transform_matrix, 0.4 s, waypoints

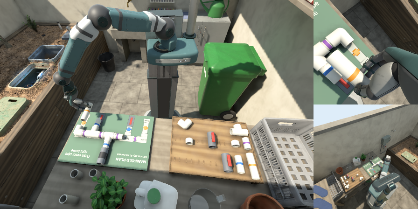R 331 -502 1014, 3 61 -79, -5 -79 -61, 27, tips 15 27 124, 24 68 126, 6 68 125. Base. Camera 877 -55 1732, -61 0 -79, 2 100 -2
matrix: 0.998 -0.048 0.031 0.331 -0.057 -0.791 0.609 -0.502 -0.005 -0.609 -0.793 1.014; gripper: 0.027; thumb: 0.015 0.027 0.124; index: 0.024 0.068 0.126; middle: 0.006 0.068 0.125
base: 0.000 0.000 0.000

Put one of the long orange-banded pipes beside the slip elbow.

matrix: 0.999 -0.037 0.024 0.311 -0.044 -0.798 0.601 -0.557 -0.003 -0.601 -0.799 0.952; gripper: 0.012; thumb: 0.017 0.046 0.119; index: 0.023 0.057 0.123; middle: 0.006 0.058 0.122
